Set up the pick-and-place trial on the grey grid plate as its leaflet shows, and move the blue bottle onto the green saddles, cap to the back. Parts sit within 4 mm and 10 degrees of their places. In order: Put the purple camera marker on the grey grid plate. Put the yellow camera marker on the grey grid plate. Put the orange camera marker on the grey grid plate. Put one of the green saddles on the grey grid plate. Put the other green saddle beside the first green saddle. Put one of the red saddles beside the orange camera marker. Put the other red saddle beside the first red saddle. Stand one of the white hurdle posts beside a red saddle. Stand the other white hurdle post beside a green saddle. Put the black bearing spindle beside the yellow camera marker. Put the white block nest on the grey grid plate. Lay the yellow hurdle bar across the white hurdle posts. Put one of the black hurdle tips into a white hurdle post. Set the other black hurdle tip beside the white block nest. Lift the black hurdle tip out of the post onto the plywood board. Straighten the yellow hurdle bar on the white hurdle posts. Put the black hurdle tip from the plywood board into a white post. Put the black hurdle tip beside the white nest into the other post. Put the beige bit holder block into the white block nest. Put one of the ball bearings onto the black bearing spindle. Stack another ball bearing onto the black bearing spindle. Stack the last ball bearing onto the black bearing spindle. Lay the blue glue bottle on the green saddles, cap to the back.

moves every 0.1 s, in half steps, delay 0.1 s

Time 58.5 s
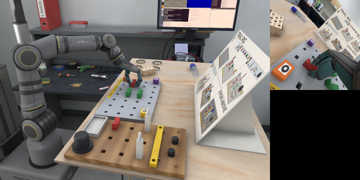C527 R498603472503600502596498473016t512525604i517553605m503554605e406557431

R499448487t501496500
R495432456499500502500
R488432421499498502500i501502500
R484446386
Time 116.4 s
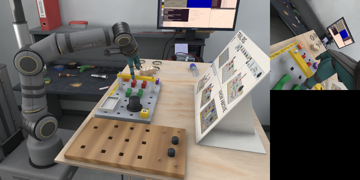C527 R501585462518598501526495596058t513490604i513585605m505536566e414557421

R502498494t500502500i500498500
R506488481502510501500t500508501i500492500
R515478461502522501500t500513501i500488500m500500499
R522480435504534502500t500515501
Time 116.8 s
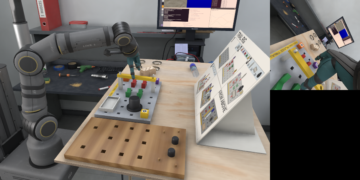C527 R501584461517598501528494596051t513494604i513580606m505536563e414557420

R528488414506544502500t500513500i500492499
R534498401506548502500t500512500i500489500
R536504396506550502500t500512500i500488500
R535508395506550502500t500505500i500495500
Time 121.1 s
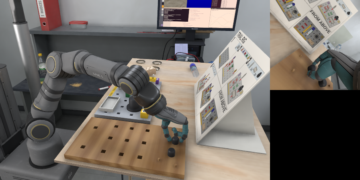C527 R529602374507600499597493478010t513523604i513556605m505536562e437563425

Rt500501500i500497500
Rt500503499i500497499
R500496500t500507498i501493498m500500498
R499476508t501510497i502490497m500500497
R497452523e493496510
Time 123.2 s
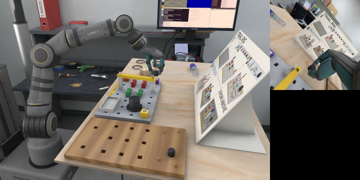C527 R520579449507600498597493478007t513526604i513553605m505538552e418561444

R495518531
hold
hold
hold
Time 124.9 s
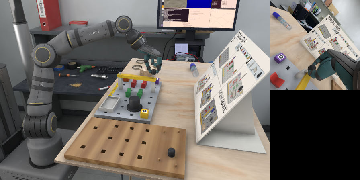C527 R519581457507600499597493478007t513526604i513553605m505538552e417562447

R501512498
R502512496500500500500
R502514496
R502514496
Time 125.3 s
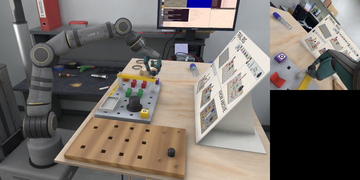C527 R519583457508600500597492478007t513526604i513553605m505538552e415561446

hold
hold
hold
hold
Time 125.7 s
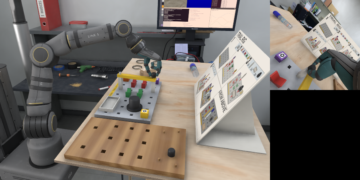C527 R519585457508600500597492478007t513526604i513553605m505538552e415561446

Rt501505499i501495499
R501498498t500499500i500499500
Ri500501500
Rt500498500i500502500
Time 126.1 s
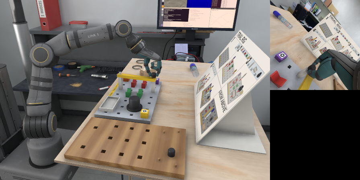C527 R519585457508600500597492478008t513525604i513553605m505538552e415561446

Rt500498500i500502500
R500496496t500498500i500503500
R500474489t500495500i500506500m500499504
R501452477m500500505
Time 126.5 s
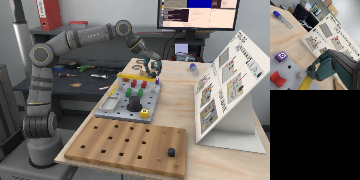C527 R519585457508600500597492478011t513522604i513556605m505538552e415561446

R505450439501500503500m500500505
R509464399m500500505
R510486367500500504500m500500504e509486449
R512502352m500499504
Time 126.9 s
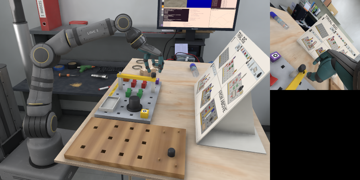C527 R519578450507600500597493478018t513518604i513561605m505537558e417560443

R511514348m500500502
R509522347500500504500
R510526345m500500501
R509528347
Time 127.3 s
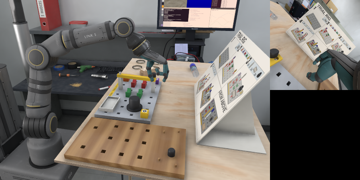C527 R521579427505600500597495478018t512518604i513561605m505537561e418558434

R511526348499500502500
R511526348499500502500
R511526348498500504500
R512528346
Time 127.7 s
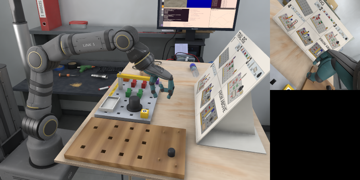C527 R522584403503600500598497478018t512518604i513561605m505536562e423558429

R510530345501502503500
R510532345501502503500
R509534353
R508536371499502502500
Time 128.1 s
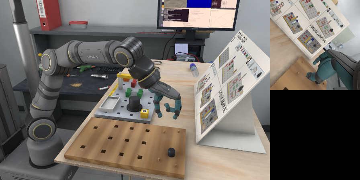C527 R524588380501600500598499478018t512518604i513561605m505536562e435562426

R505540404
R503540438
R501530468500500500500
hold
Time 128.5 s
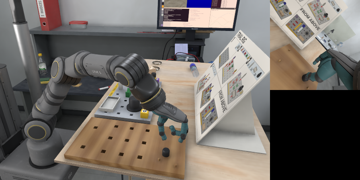C527 R525594363500600500597500477018t512518604i513561605m505536562e443567418

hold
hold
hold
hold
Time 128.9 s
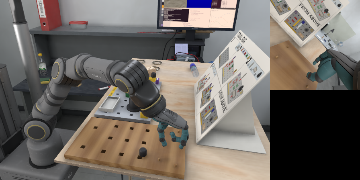C527 R525596362500600500597500478018t512518604i513561605m505536562e444567418

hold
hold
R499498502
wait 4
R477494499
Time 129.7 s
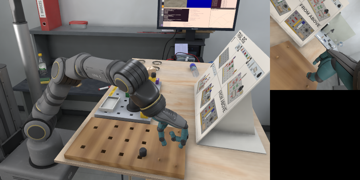C527 R525596362500600500597500478018t512518604i513561605m505536562e444567418

R450486500e462478516
R417488501
R400496500
R409506500
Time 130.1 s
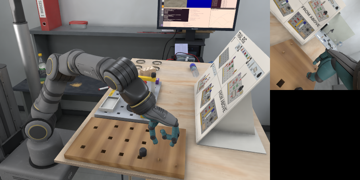C527 R517594362501600500597499477018t512518604i513561605m505536562e439564420

R430514500
R459512500
R480508500
hold
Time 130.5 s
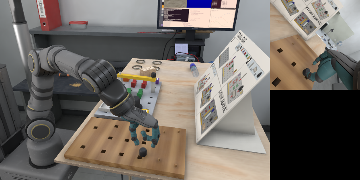C527 R506596362501600500597499477018t512518604i513561605m505536562e425559420

hold
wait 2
R500514500
R500526500
R500534500
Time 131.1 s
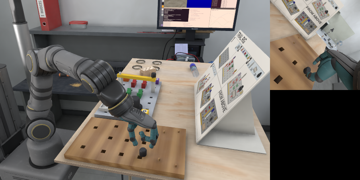C527 R505596362500600500597500477018t512518604i513561605m505536562e424558420

R500532500
R501522498
hold
hold
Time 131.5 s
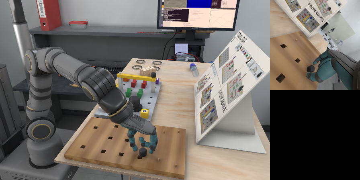C527 R505601363500600500597500478018t512518604i513561605m505536562e423558420

hold
hold
R500502500t500502501i500497500
Rt500504501i500495500
R502502501i500495500
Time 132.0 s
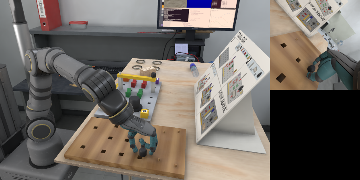C527 R505602363500600500597500477017t513519604i513560605m505536562e423558420

Rt500505500i500495500
Rt500506500i500495500
R501500498i500494500
Rt500505500i500494500
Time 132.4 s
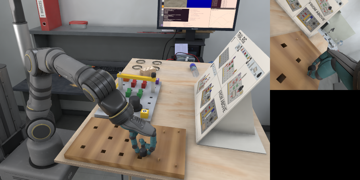C527 R505602363500600500597500477008t513524605i513554606m505536562e423558420

Rt500503499i500497499
Rt500507498i501493498m500500499
R500496500t501511496i502490496m500500497
R499478508t501512496i502489496
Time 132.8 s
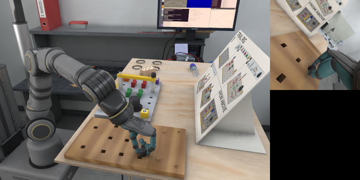C527 R505602363500600500597500477006t513525605i513553606m505537562e423558420

R497454523t501513496i502488496m500500497
R488446558501500503500m500500497
R480446592t501512497
R475454618500500500500m500500497
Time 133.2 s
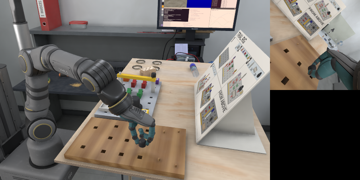C527 R504596368499600500597501477005t513526604i513552605m506537558e419557419

R472458630
R470460635
R467464641m500500498
R467470641
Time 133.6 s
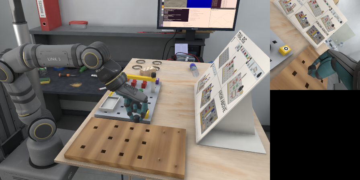C527 R500590388500600500597500478005t513526605i513552605m506537556e401558410

R468472643
R469474641m500501498
R469474641
R469476641
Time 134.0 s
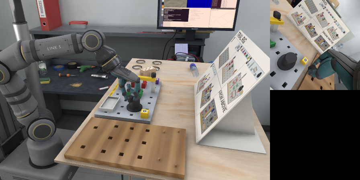C527 R495585411500600500597500477006t513526605i513552605m506537554e394559410

R469476641
R468476643
R469476641
R468476643
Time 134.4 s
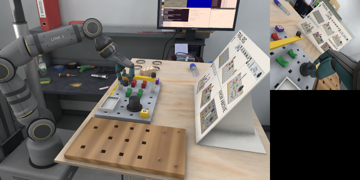C527 R491581433500600500597500477006t513526605i513552605m506538553e393559412

R469478641
R472484634
R475492618
R482506588
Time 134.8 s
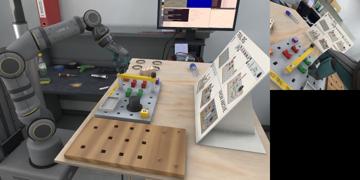C527 R486578455500600500597500477006t513526605i513552605m506538553e398558417

R489518556
R494520528
hold
hold
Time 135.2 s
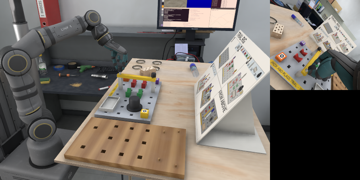C527 R484581465500600500597500477006t513526605i513552605m506538553e401557419

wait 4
R502500496
R502500494
hold
hold
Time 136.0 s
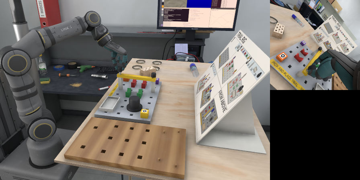C527 R484581465500600500597500477006t513526605i513552605m506538553e401557419

hold
R503498499501500498500
R501502498
R500504500502500496500
R501508498
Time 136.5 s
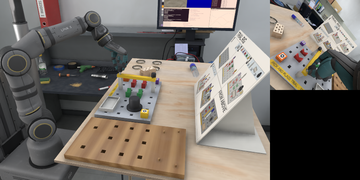C527 R484581465500600500597500477006t513526605i513552605m506538553e401557419

R501512498
R501514498
R501514498
R501514498
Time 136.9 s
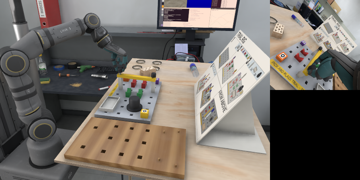C527 R484583465502600501597499477006t513526605i513552605m506538553e400557419

R501512498
hold
hold
R502502496
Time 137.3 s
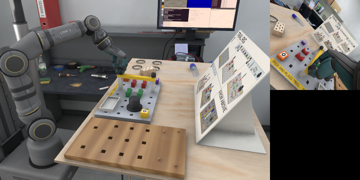C527 R484585465501600501597499477006t513526605i513552605m506538553e399557418

hold
hold
hold
R501482498
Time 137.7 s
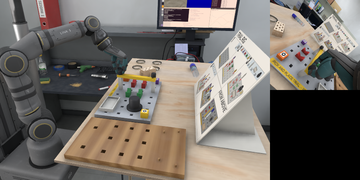C527 R484585465502600501597499477006t513526605i513552605m506538553e399557418

R502460496
R498434488
R493428475e507498494
R486468452
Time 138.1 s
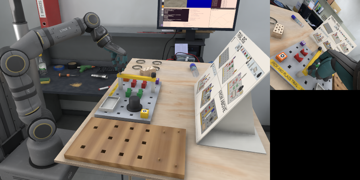C527 R484580465502600501597499477006t513526605i513552605m506538553e400557419

R478524434499500497500
R475572422
R473596421
R479602437
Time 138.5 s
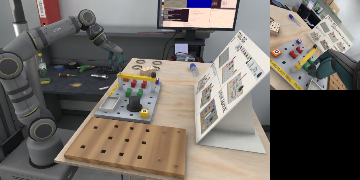C527 R481580457503600501597498477006t513526605i513552605m506538553e394558414

R486600457
R492584477
R497564488
R501540494
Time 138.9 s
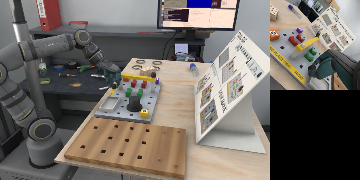C527 R478595449503600501597497477006t513526605i513552605m506538553e386562409

hold
hold
hold
hold
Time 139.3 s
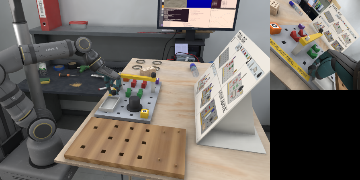C527 R478600448503600500597497477006t513526605i513552605m506538553e385562409

hold
R501502498
R501506498
R501510498
R501510498
R501510498
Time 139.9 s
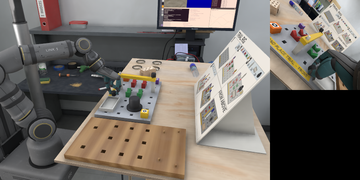C527 R478601448503600500597497477006t513526605i513552605m506538553e385562408

R503510499
hold
hold
hold
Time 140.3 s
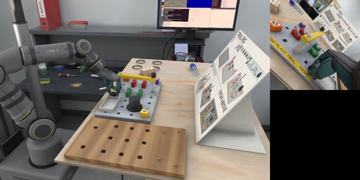C527 R478603448503600500597497477006t513526605i513552605m506538553e384562409

R501500498
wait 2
Rt501506498i501494498
R501498498t500499500i500499500
Ri500501500
Rt500499500i500502500
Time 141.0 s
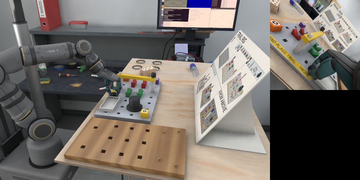C527 R478603448503600500597497477007t513526605i513553605m506538553e384562409

Rt500498500i500502500
R503496499t500497500i500503500
R504476500t500493500i500507500m500499503
R511452500i500506500m500500505e517494501
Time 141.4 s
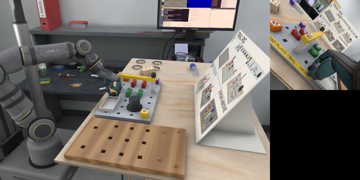C527 R478603448503600500597497477011t513523605i513555606m506538553e384562409

R534428506499500502500m500500505
R561416511m500500505
R589416517m500500504
R606422522499500502500m500499504
